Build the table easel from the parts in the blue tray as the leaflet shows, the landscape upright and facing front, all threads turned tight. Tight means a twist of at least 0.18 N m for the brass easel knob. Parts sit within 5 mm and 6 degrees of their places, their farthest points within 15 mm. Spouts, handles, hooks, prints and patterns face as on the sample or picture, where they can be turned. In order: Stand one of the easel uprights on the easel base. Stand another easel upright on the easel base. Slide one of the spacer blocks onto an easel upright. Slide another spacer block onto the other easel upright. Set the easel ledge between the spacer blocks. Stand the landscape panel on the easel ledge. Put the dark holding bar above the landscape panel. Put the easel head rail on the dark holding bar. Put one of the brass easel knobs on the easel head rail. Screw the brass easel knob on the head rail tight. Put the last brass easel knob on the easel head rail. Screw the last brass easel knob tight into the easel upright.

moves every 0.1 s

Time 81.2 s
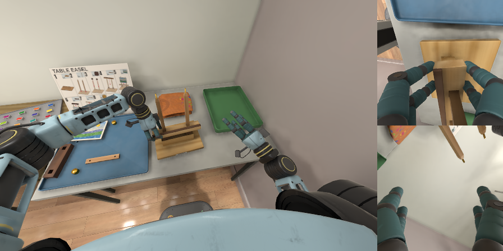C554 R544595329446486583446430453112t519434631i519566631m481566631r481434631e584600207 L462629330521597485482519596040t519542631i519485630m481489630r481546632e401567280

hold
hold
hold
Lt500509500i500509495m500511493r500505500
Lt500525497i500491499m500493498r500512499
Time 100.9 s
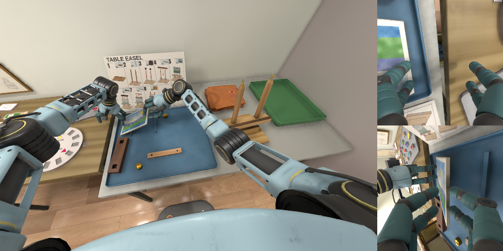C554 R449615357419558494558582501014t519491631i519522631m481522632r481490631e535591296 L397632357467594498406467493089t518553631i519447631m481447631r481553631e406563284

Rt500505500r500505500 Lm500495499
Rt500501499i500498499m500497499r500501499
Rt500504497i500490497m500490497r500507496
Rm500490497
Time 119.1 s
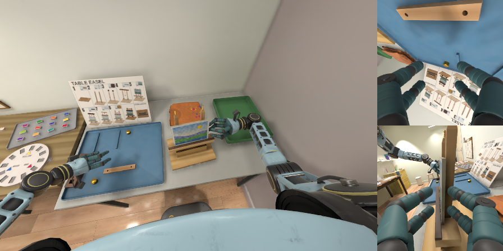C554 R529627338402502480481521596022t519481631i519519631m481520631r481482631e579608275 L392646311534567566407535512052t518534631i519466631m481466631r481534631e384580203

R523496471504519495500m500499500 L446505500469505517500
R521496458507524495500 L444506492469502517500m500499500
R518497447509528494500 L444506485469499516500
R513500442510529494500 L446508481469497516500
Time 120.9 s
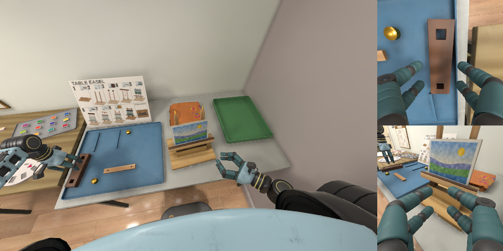C554 R535631301422521560561500579022t519481631i519519631m481519631r481481631e564596196 L355654303501600501400501496054t518535631i519465631m481465631r481535631e378578233

L501505501
L500511503i500497500m500497500
L500518505
L500522505
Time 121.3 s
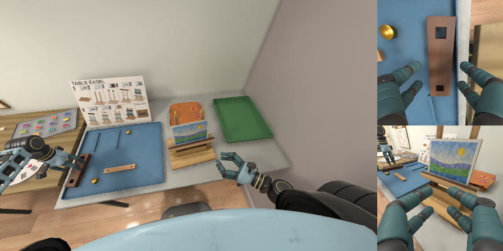C554 R535631301422521559561500579022t519481631i519519631m481519631r481481631e564596196 L354657304501600500400501495060t518539631i519462631m481462631r481538631e380581235

L501522503500500501500
L503518501
L505513500
L507508500
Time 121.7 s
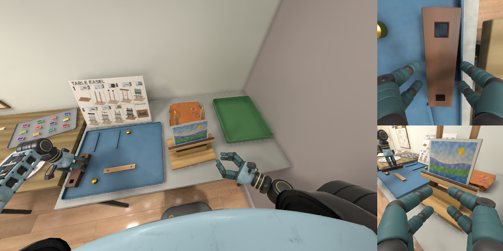C554 R535631301422521559561500579022t519481631i519519631m481519631r481481631e564596196 L355664305500600500400500496060t518539631i519462631m481462631r481538631e382584237

L508506500
L508504500
L507505500
L505505500t500496501
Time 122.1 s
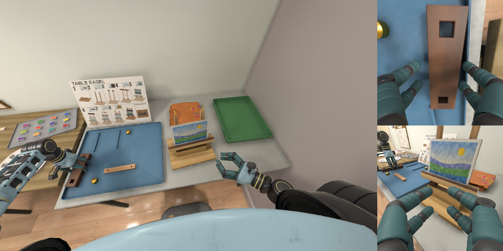C554 R534631301422521559561500579022t519481631i519519631m481519631r481481631e563597196 L356666305499600500400499495064t518542630i519462631m481462631r481538631e382585238

Lt500495501
Lt500493501
Lt500492501
Lt500491500
Lt500490500
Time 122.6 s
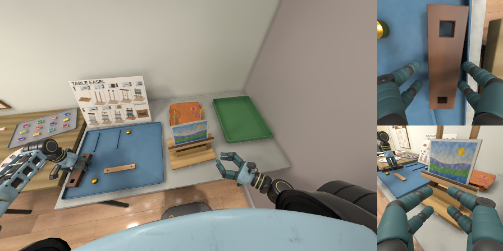C554 R534631301422521560561500579022t519481631i519519631m481519631r481481631e563597197 L357666305498600500400498496064t519542631i519462631m481462631r481538631e382585238

L503503499t500490500
L503500499t500490500
L503496500500499497500
L502487500500496497500t500499500
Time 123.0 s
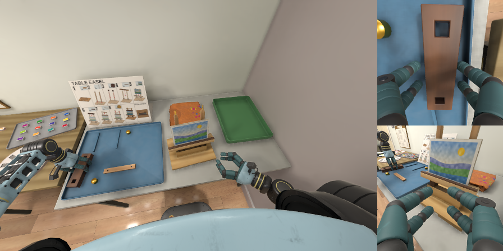C554 R535631301422521559561500579022t519481631i519519631m481519631r481481631e564596196 L358665305500600500400500495054t519533631i519462631m481462631r481538631e382585237

L502483500500488498500t500504500
L501484499500477499500t500505500
L500488500500464499500t500504500
L500492500499454499500
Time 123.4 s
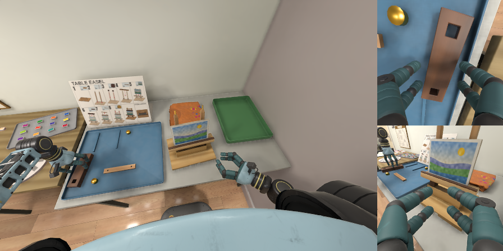C554 R535631301422521559561500579022t519481631i519519631m481519631r481481631e564596196 L357660305502600500406502465059t519538631i519462631m481462631r481538631e381584236

L499495500499447500500
L499497500499444500500
L499497500499443501500
L499496500499443500500
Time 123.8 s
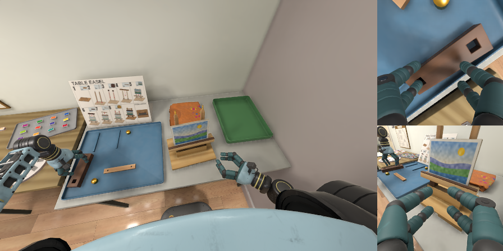C554 R535631301422521559561500579022t519481631i519519631m481519631r481481631e564596196 L357659305502600500449501414060t519538631i519462631m481462631r481538631e382585236

L499496499499443500500
L499496499499443500500
L499497499499443501500
L499497499499443501500
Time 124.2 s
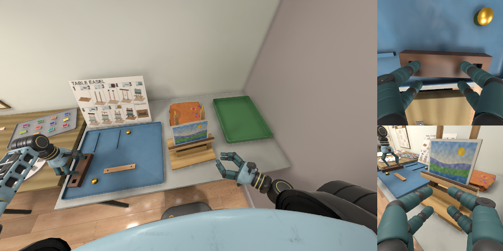C554 R535631301422521559561500579022t519481631i519519631m481519631r481481631e564596196 L356658305502600499516499401060t519538631i519462631m481462631r481538631e383587236

L499496500499443500500
L499496499500443500500
L499496499499443500500
L499497499499443501500
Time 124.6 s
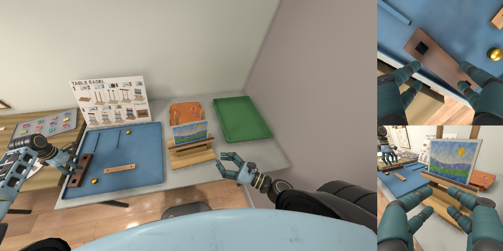C554 R535631301422521559561500579022t519481631i519519631m481519631r481481631e564596196 L355657305502600500575498434060t519538631i519462631m481462631r481538631e385589236

L499496499499444500500e503503501
L499496499500447500500
L499497499500455500500
L500498499500466501500
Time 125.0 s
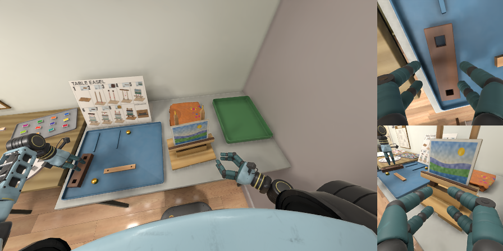C554 R535631301422521559561500579022t519481631i519519631m481519631r481481631e564597196 L355657305502600500599498490060t519538631i519462631m481462631r481538631e386590236

L500498499499478501500
hold
L501499500500496500500
hold
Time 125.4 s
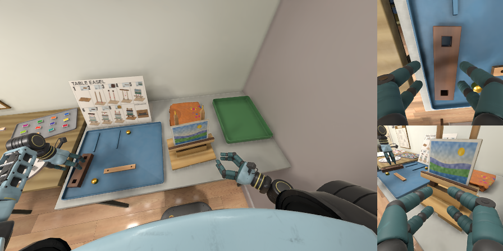C554 R535631301422521559561500579022t519481631i519519631m481519631r481481631e564597196 L355656305502600500600498504060t519538631i519462631m481462631r481538631e386591237

hold
hold
L503501497
L506504496500500501500
L508510494
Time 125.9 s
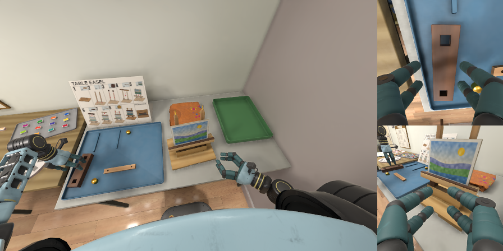C554 R535631301422521559561500579022t519481631i519519631m481519631r481481631e564597196 L356658304501600500600499504060t519538631i519462631m481462631r481538631e386591236

L509515493500500501500
L508517494
L505517497500501501500
L503515498
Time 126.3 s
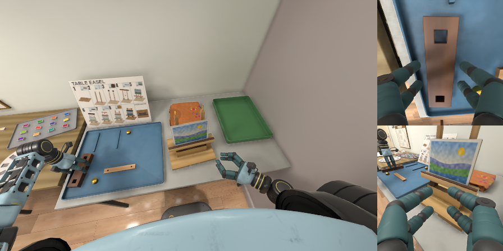C554 R535631301422521559561500579022t519481631i519519631m481519631r481481631e564597196 L358664303500600500600500504060t519538631i519462631m481462631r481538631e388593234

L503512500
L503508499
L502504500
hold
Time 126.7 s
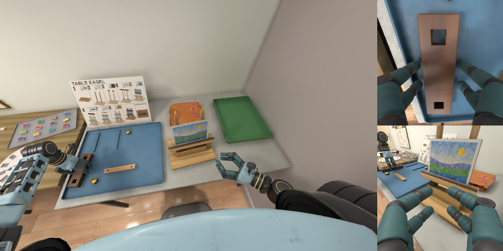C554 R535631301422521559561500579022t519481631i519519631m481519631r481481631e564597196 L358667303500600500600500503060t519538631i519462631m481462631r481538631e389595235

L501500500
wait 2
Lt500495500i500505500m500505500r500495500
L501499499
Lt500495500i500505500m500505500r500495500
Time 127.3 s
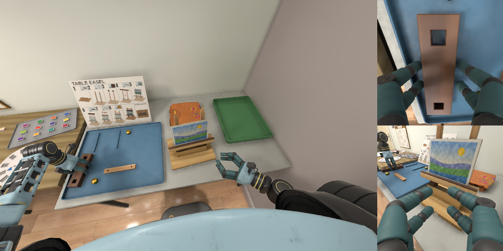C554 R535631301422521559561500579022t519481631i519519631m481519631r481481631e564597196 L358667303500600500600500503052t519534631i519465631m481465631r481535631e389595235

Lt500495500i500505500m500505500r500495500
Lt500495500i500505500m500505500r500495500
Lt500495500i500505500m500505500r500495500
Lt500501500i500500499m500501500r500495500
Lt500488498i500519496m500518496r500482496
Lt500476492i500537486m500536486r500465486
